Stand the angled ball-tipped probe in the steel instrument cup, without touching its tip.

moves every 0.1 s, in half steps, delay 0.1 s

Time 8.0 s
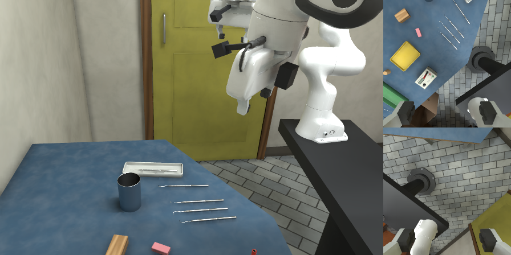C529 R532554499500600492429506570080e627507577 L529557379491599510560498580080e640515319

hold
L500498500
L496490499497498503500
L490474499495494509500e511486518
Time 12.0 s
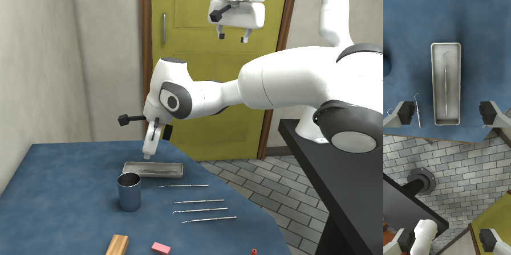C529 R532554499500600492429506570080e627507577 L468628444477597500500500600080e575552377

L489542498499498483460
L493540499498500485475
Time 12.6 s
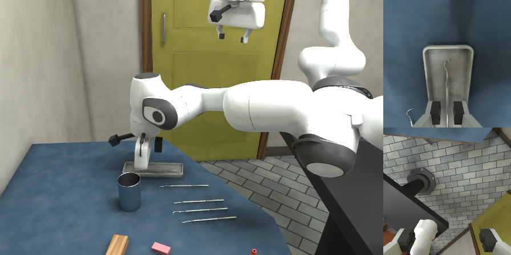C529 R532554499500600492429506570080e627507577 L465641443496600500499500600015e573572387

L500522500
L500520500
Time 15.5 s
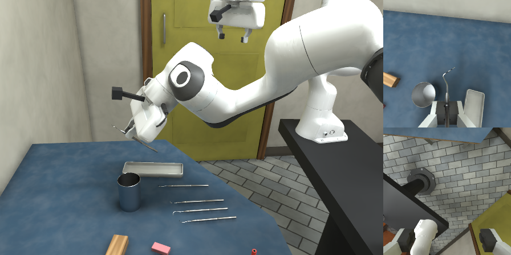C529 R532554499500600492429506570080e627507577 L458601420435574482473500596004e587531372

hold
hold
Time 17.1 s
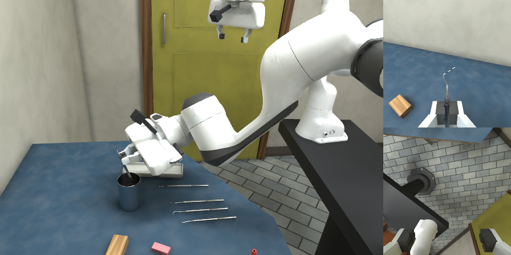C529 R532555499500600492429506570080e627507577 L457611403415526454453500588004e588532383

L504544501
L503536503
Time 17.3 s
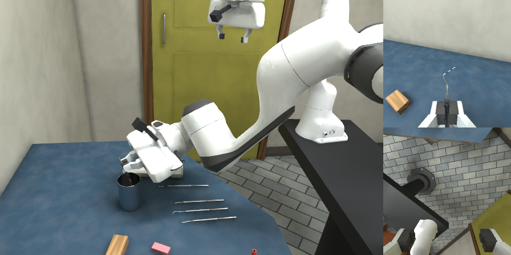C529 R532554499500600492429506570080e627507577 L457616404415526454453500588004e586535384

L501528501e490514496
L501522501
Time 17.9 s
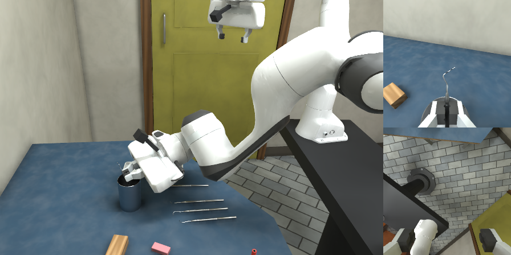C529 R532554499500600492429506570080e627507577 L458623404415526454452500588004e583539384

L500504500500500500511
hold
hold
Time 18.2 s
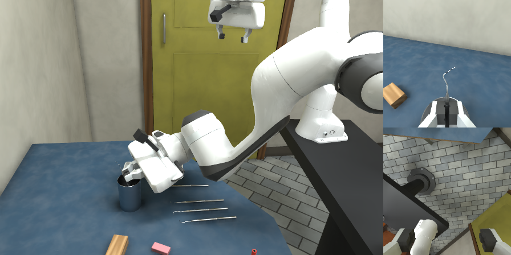C529 R532554499500600492429506570080e627507577 L458623404415526454452500588004e583539384

hold
L503498500
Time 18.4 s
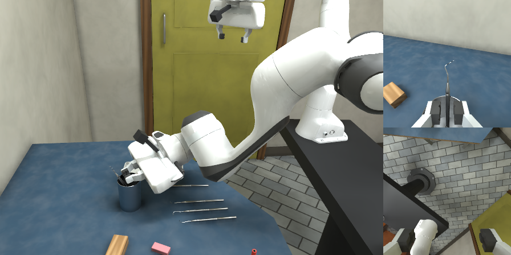C529 R532554499500600492429506570080e627507577 L458624404415526454453500588015e583539384

L515488508
L530478517
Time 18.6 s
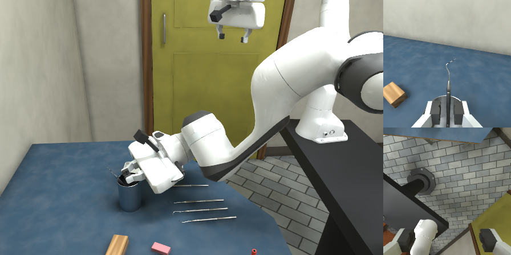C529 R532555499500600492429506570080e627507577 L458623404415526454452500588015e583539384

L548460528
L558446531500498500532
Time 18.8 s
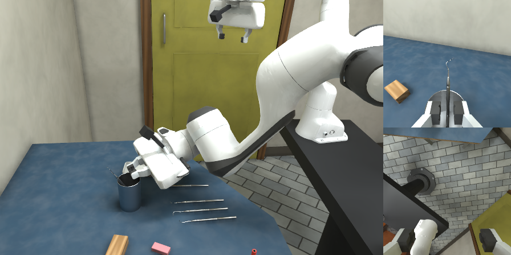C529 R532555499500600492429506570080e627507577 L463620407415526454453500588015e585536384

L561436534
L557432533501500499540
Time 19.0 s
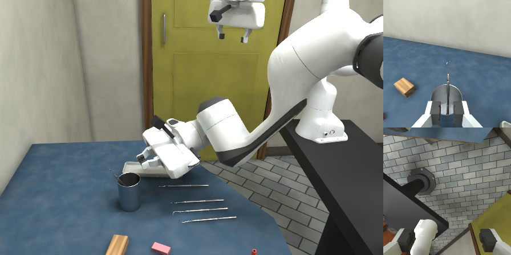C529 R532554499500600492429506570080e627507577 L469614410415526454453500588015e590530385

L548428528501500499540
L541428524500498500540
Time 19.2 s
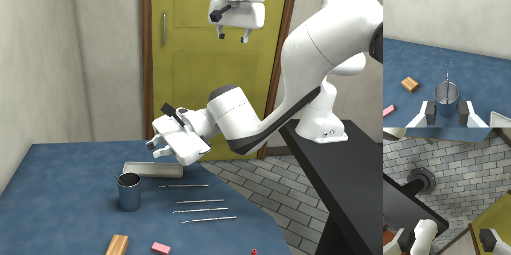C529 R532554499500600492429506570080e627507577 L475606413415526455453499588037e596523385

L533438520500498500532
L525450512
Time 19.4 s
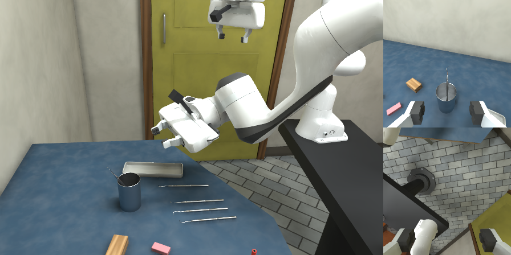C529 R532554499500600492429506570080e627507577 L480599416415526455453500588055e602519384

L512470505
hold
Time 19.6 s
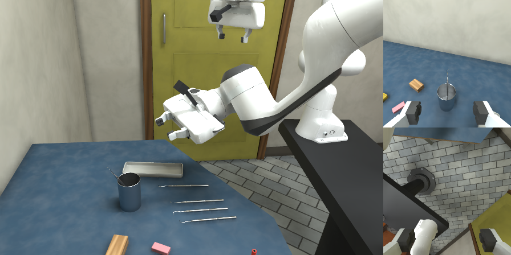C529 R532554499500600492429506570080e627507577 L482594417415526454453499588074e606516384

hold
hold
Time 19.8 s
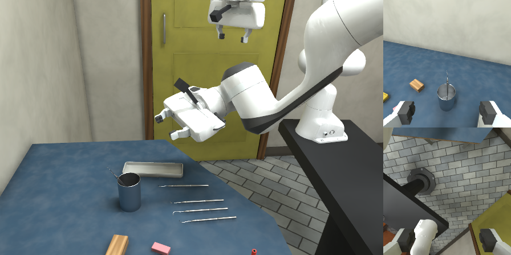C529 R532555499500600492429506570080e627507577 L482593417415526454452500588079e606515384

hold
hold
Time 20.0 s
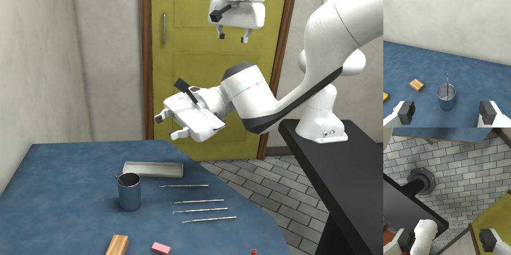C529 R532554499500600492429506570080e627507577 L482593417415526454452499588079e606515384

hold
hold
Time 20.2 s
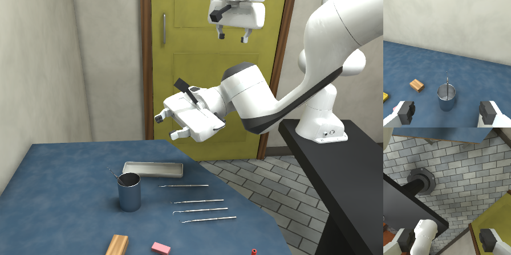C529 R532554499500600492429506570080e627507577 L482593417415526454452499588079e606515384

hold
hold
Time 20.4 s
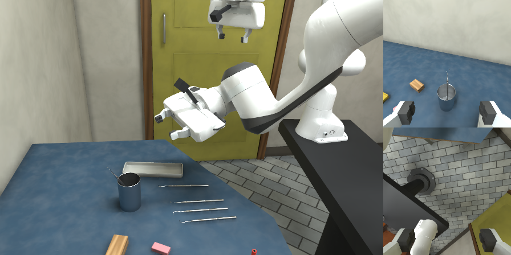C529 R532554499500600492429506570080e627507577 L482593417415526454452499588079e606515384

done
